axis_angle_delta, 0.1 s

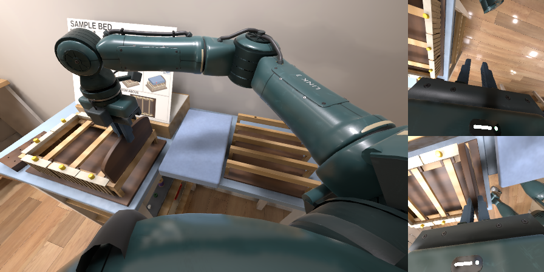R 449 36 155, 1 1 -100, -65 -76 -1, 10. L 325 296 207, 0 0 -100, -79 62 0, 24. Base. Head -24 47. Camera 102 -33 466, 62 -28 -73, -41 -91 0

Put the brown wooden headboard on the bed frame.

right position: 0.0 0.0 0.0; gripper: 3.0
left position: 0.0 0.0 0.0
base: 0.0 0.0 0.0
head: 0.1 0.0
